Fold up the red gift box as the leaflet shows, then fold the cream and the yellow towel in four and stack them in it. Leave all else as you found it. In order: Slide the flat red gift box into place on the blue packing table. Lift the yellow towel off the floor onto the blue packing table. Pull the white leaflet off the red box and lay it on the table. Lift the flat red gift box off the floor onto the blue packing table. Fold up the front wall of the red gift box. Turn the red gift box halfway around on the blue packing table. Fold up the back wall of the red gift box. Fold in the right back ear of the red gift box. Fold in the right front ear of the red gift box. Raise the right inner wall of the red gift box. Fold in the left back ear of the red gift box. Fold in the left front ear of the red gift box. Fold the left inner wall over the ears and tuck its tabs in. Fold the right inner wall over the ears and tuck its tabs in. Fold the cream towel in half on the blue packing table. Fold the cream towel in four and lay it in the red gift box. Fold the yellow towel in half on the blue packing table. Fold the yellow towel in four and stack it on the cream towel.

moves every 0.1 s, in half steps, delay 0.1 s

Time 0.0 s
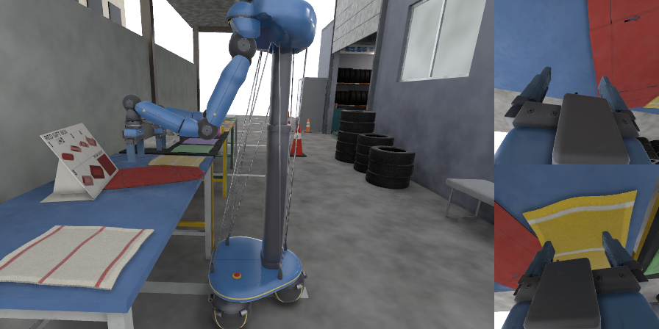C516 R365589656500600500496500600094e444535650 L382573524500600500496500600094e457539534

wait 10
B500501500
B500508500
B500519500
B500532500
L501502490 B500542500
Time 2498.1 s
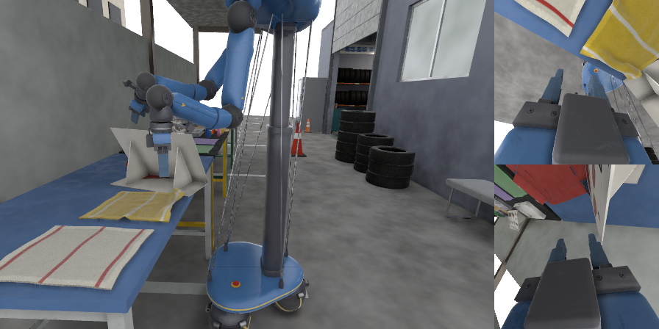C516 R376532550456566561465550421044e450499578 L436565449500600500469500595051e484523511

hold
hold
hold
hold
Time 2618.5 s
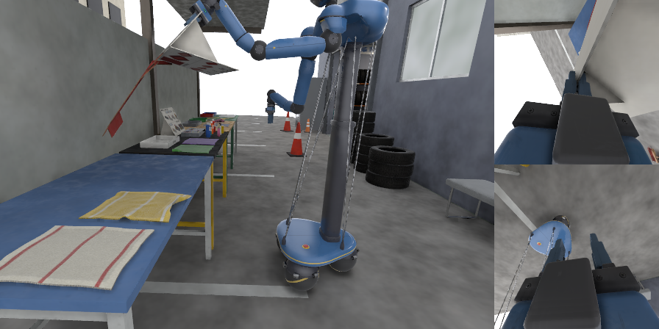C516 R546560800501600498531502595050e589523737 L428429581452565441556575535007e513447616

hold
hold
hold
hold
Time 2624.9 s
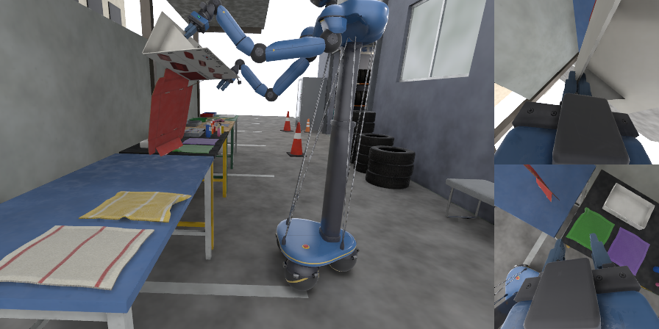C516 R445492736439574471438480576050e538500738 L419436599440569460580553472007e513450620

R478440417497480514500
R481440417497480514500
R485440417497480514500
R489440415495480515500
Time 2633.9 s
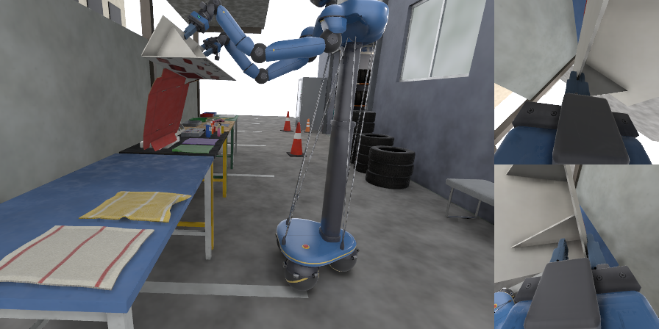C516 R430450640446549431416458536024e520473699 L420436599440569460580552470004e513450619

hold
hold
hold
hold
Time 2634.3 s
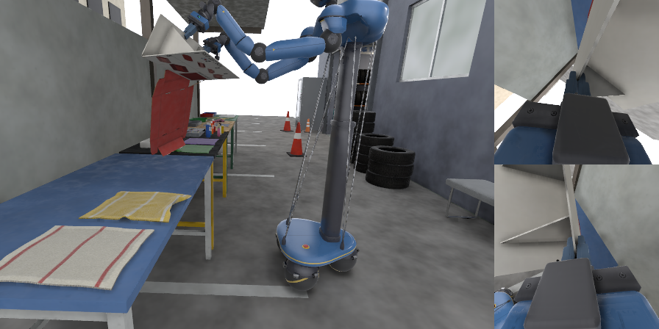C516 R430450640446549431417457536007e520473699 L420436599441570460581551470005e513449619

hold
hold
hold
hold
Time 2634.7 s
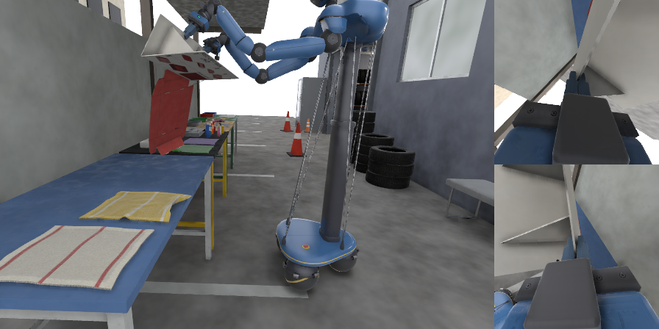C516 R430450640445549432417457536007e521473699 L420436599441570459581551470005e513449620

hold
hold
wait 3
R508498497504502495500 L502504499508502502500
R513496494510504494500 L501512494514504500500
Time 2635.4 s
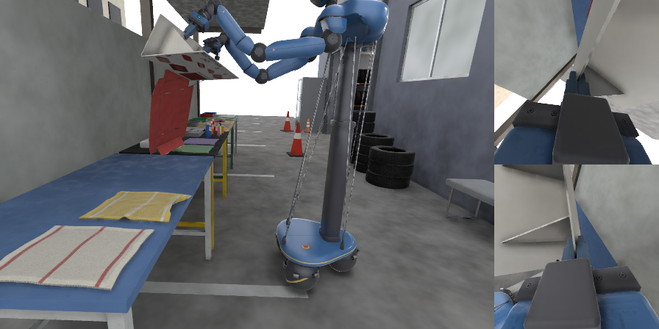C516 R431450640445550433417457536007e521473698 L420437599441571461581551470005e513449619

R515494490512506493500 L501514490518504498500
R516494488511506491500 L500514488518504498500
R514494489511506491500 L501514490516504499500
R515494490512506493500 L500514493516504499500
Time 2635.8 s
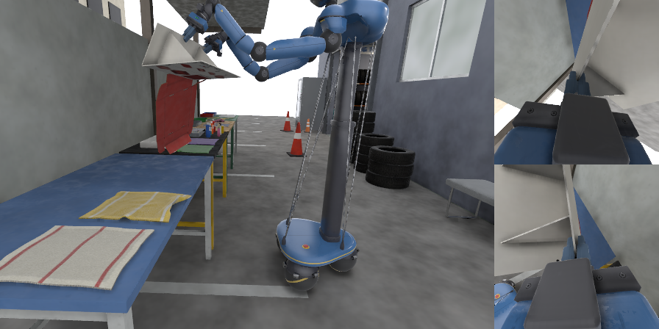C516 R433449639445558441417457535007e520470695 L419441597442577471581551472005e513449615

R515494493512506493500 L500514496516504499500
R514494491512506493500 L501514497516504499500
R514494491511506491500 L501514494515504498500
R515496490511506491500 L501516494515504498500
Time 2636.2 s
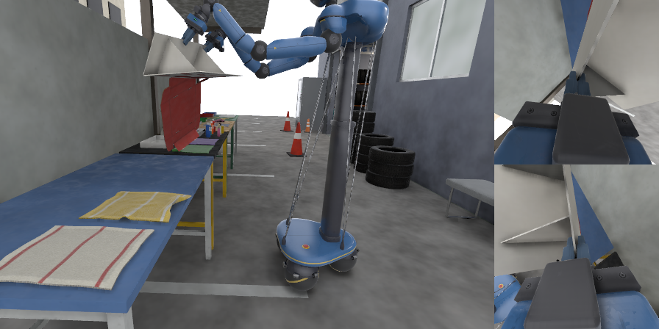C516 R435448637445567451417457535007e520464688 L419445595445582484582550472005e513448609

R514494489512506493500 L501514494516504499500
R514494489512506493500 L502516496515504498500
R514494489512506493500 L502516496515502498500
R514494489510506494500 L501516497515502498500
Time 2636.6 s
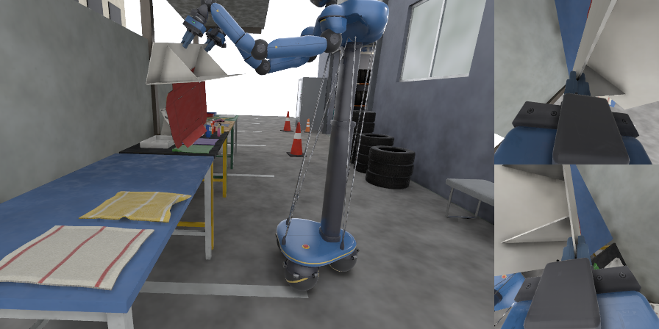C516 R438447635445574462417456534007e521459683 L419449594448585496583549473005e514447604

R514494489509506492500 L502516499515504498500
R514494489511506491500 L502516499515504498500
R512494490512506493500 L502516499515502498500
R514494489510506494500 L502514499515500498500
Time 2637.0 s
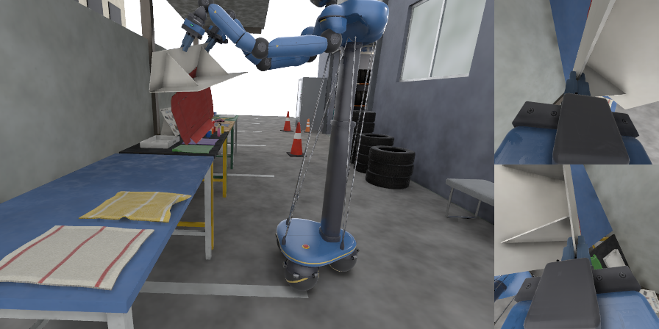C516 R439446633447580471417457534007e521455680 L419453593451587506583549473005e514447601

R510494494504504495500 L500506500510498501500
hold
R504498500498500497500 L501498502
hold
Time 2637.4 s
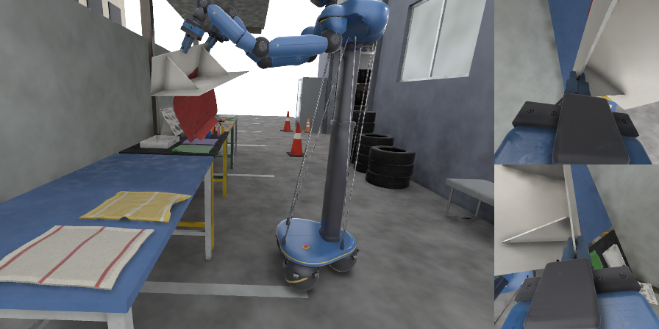C516 R440446632448582476417457534007e522451677 L420455593452587511583549474005e514446599

hold
hold
hold
L500498500503496501536
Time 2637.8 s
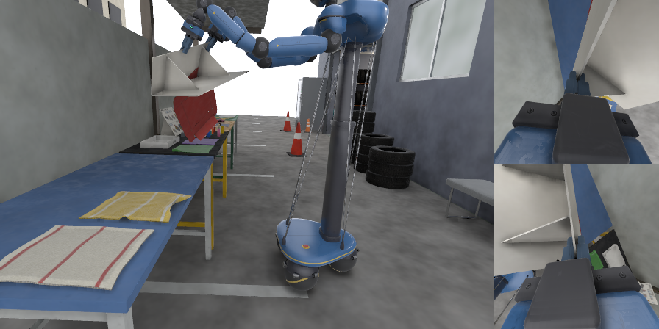C516 R440446632448582476417457534007e522451677 L419455593452587511583549474005e514446599

hold
hold
hold
hold
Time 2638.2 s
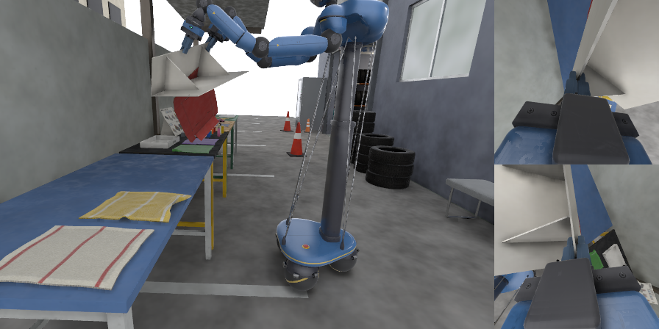C516 R441447632449582476416458534007e522451677 L419455593452587511583549474016e514446599

hold
hold
hold
L503500501
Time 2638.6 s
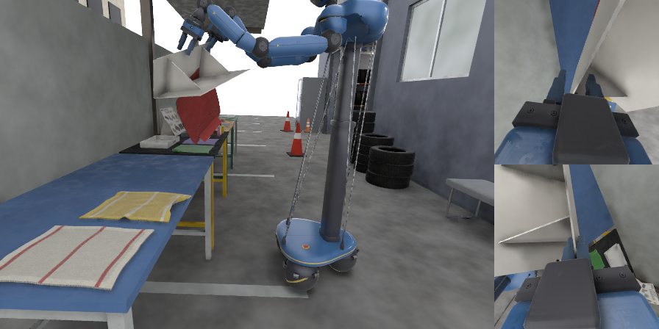C516 R441446632449583476416458534007e522451677 L419455593452587511584549476041e514446599

hold
L508490497
L519468488
R500498507501500502500 L529450479
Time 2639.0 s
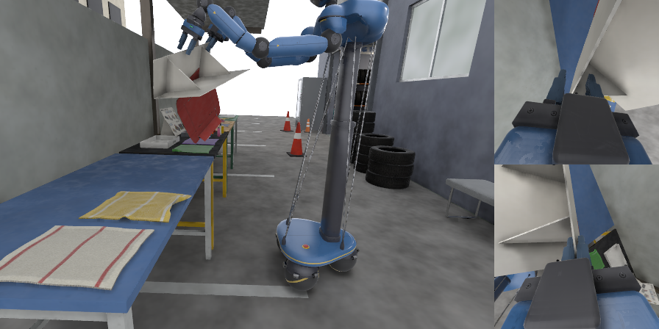C516 R441446632449583476416458534007e522451677 L421452592452587511584549476041e514446598

R493506526506498501500 L534444476
R488514541509496499500 L532452465500496500500
R486516545511496498500 L526476436501488502500
R484512546511496498500 L521498413503480501500
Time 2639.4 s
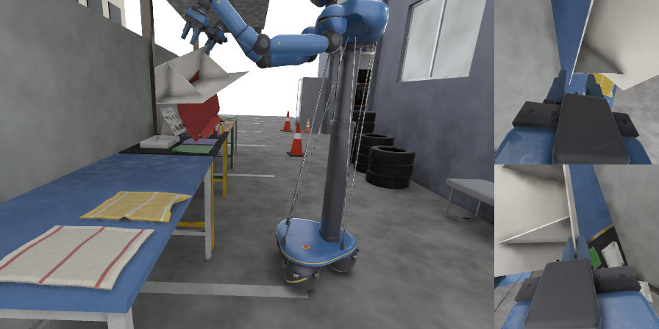C516 R438449639451585481414457529007e520451680 L427443582451586509584550480041e515444592

R486514545511496498500 L522508403502476499500
R487516544511496498500 L525510401503476501500
R490516544510496496500 L530514405503476501500
R490514544510496496500 L534514408503476501500
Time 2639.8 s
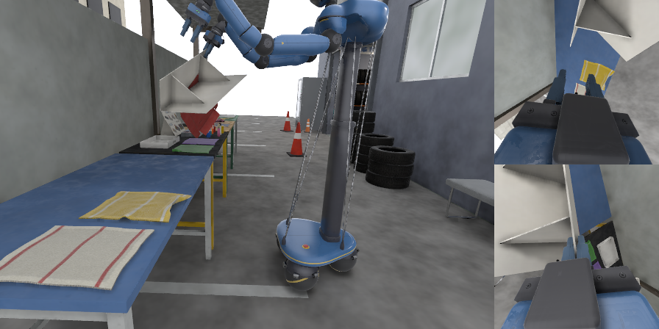C516 R435453648454588486412457523007e519452683 L431445564450586503586550494041e518445585

R491514546510496496500 L538516410503478501500
R492514548510496496500 L540518411502478499500
R492514548510496496500 L541520412502476499500
R493514545510494496500 L544524413502476499500
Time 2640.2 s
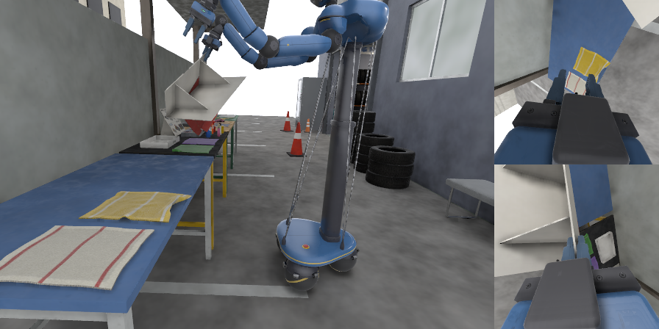C516 R432458659458590492410459515007e516452688 L440450541450587495586550513041e524450573

R494516546508494495500 L547528413502476499500
R494516546508496495500 L552528415503476501500
R496514545508496495500 L556532420503476501500
R497512547508494495500 L558534420502476499500
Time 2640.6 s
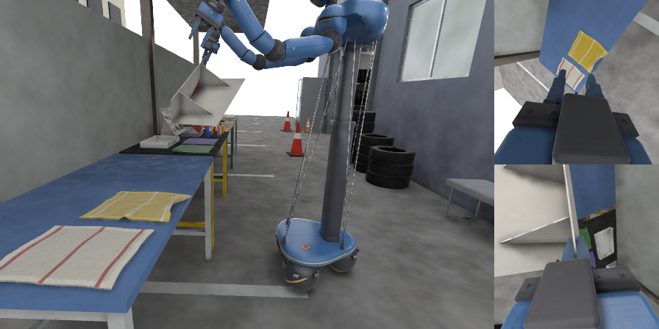C516 R431461668462592496408462510007e515453692 L450456524452587489583549527041e529454567

R498512546508494495500 L562534423503478498500
R500512540508496495500 L564534426504476500500
R501504521 L565538428503476498500
L569540430503476498500
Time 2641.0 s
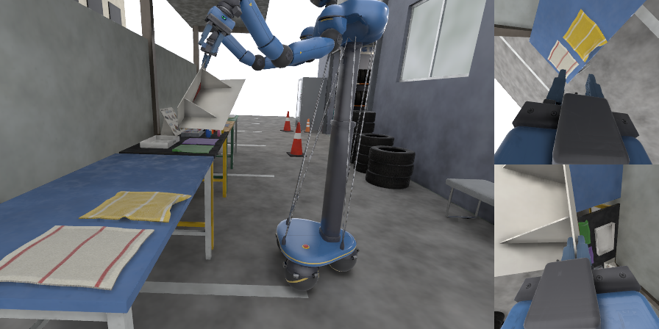C516 R430465677466594501406466503007e514453696 L465465505456588482576547545041e538462558

L573542432504476500500
L575544436504476500500
L577544439503478498500
L580544442503478498500
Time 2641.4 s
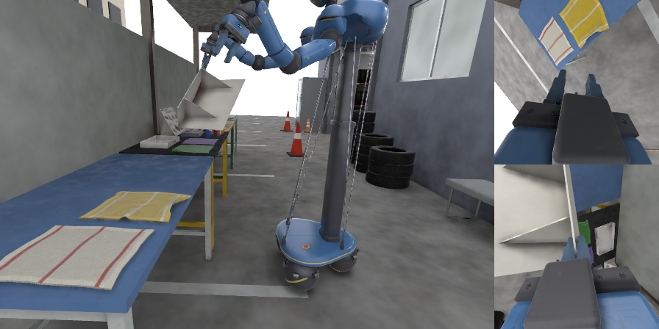C516 R430464677466594501406466504007e514453696 L481475490460589477567545559041e547469552

L581546449503476498500
L582548453503476498500
L584550456504476500500
L576550466506480498500
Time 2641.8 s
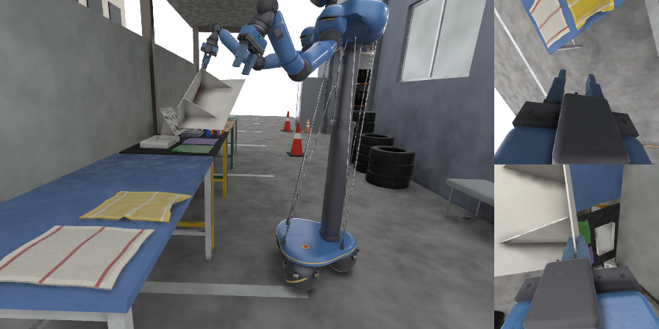C516 R430464677466594501406466504007e514453696 L496484481465590474557543571041e554475550

L548550491505486497500
L524550511505490497500
R501498502 L513552520504492500500
L514552522504492500500
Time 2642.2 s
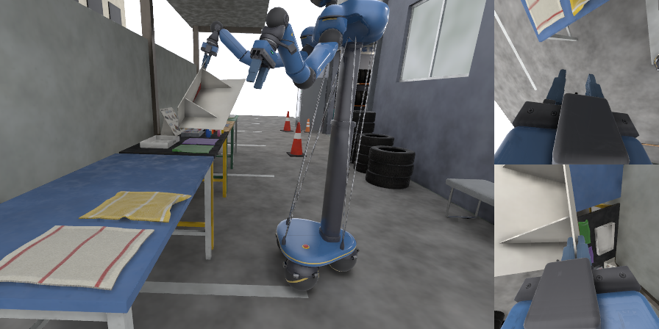C516 R430464677466594501406466504007e514453696 L506497480469592474549539578041e562485552

L518552522505492497500
L518554522505492497500
L521556522505492497500
L522554524506492498500
